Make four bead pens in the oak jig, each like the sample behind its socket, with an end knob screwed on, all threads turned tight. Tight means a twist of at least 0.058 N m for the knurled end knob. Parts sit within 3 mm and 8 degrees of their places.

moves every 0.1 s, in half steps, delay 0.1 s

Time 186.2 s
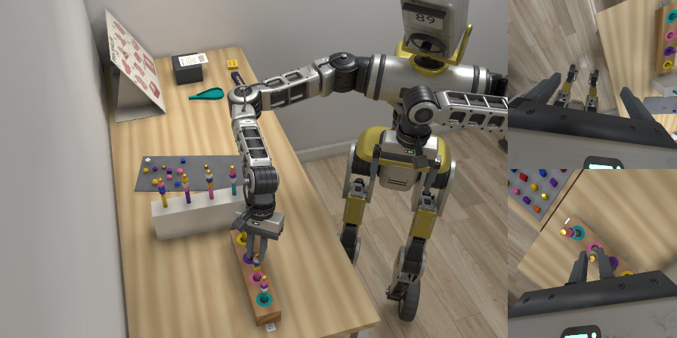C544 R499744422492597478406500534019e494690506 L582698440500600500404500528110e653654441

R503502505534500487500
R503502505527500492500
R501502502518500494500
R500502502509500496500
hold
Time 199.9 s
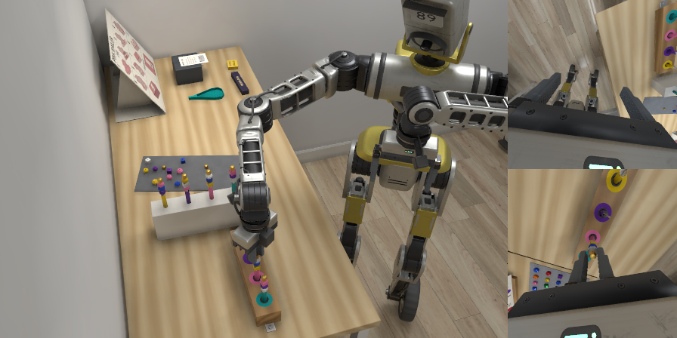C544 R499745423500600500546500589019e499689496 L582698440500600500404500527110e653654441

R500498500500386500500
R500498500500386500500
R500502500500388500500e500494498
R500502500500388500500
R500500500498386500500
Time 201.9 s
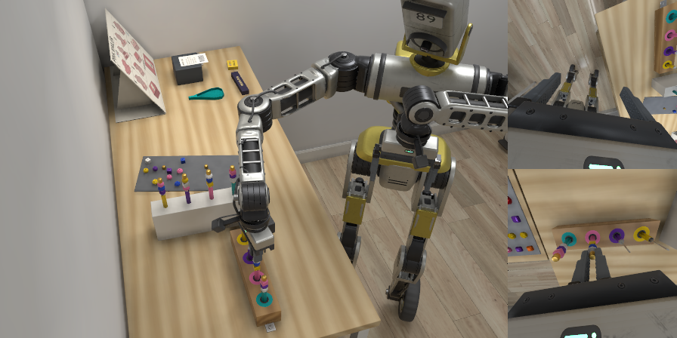C544 R499745423500600500468501595012e499689496 L582698440500600500404500528110e653653441

R500500500500612500500
R500500498500614500500
R500500498500614500500e500500500
R500500498500612500500
R500500500500612500500
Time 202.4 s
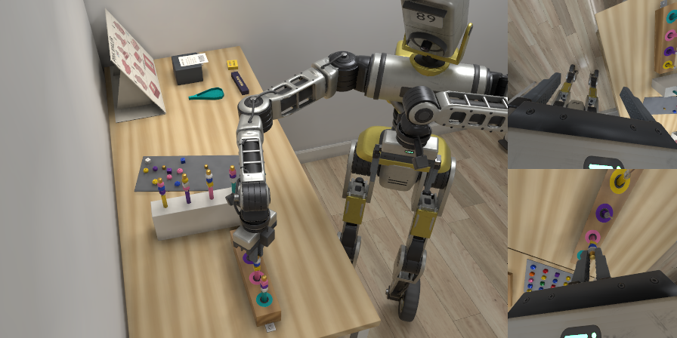C544 R499745423500600500574500567012e499690496 L582698440500600500404500527110e653654441

R500500500500614500500e500500498
R500500500500614500500
R500500500500612500500
R500500500500612500500e500500498
R500500500500614500500
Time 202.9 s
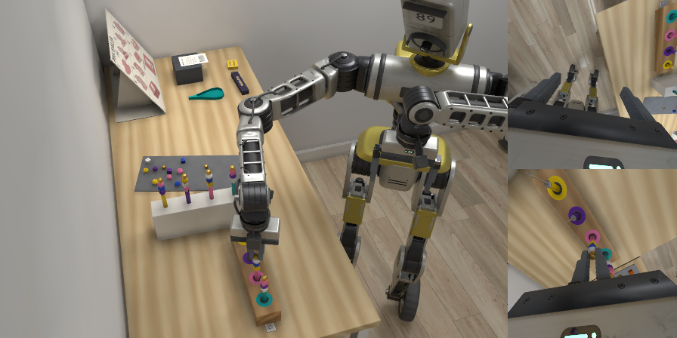C544 R499745423500600500598500479012e500690496 L582698440500600500404500528110e653654441

R500500500500614500500
R500500500500614500500e500500498
R500500500500612500500
R500500500500612500500
R500500500500614500500e500502502
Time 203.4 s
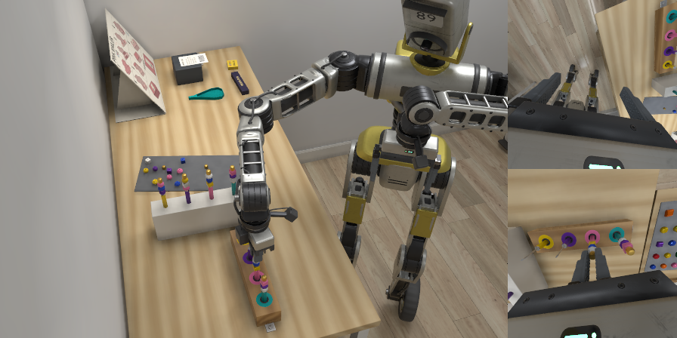C544 R500745423500600500530500404012e500690495 L582698440500600500404500528110e653653441

R500500500500614500500
R498500500500612500500
R500500500500612500500e498496500
R500500500500614500500
R500500500500614500500
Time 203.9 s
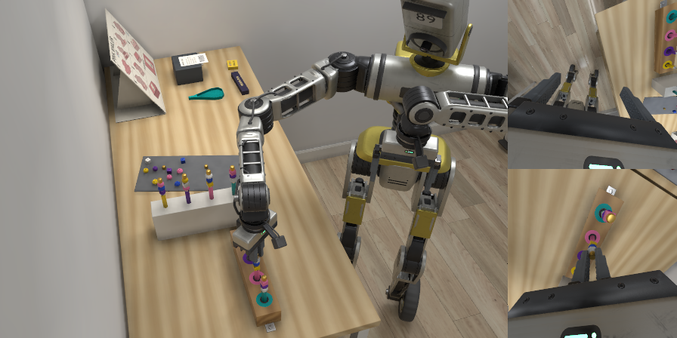C544 R500745423500600500431500427012e500691495 L582698440500600500404500527110e653654441

R500500500500588500500
R500500500500542500500
hold
R500500500500502500500
hold
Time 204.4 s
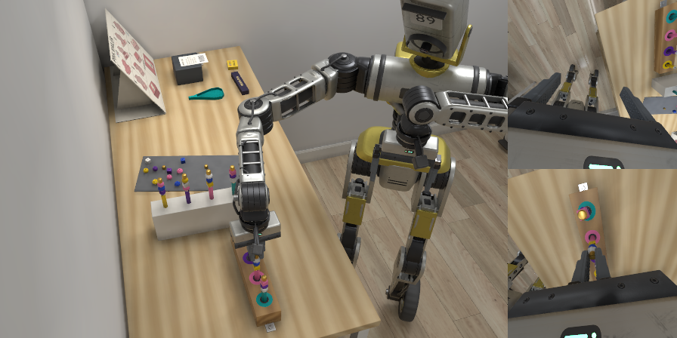C544 R499745423501600500404501470012e500691496 L582698440500600500404500528110e653654442

hold
R500500500500498500510
R500500500500500500507
hold
hold
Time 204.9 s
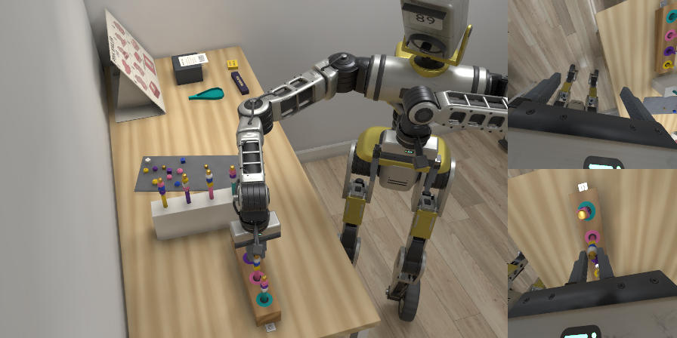C544 R499745423501600500404501471019e500691496 L582698440500600500404500528110e653654442

R500500500500474500500
R500500500500428500500
R500500500500398500500
R500500500500390500500e500490500
R500500500500388500500
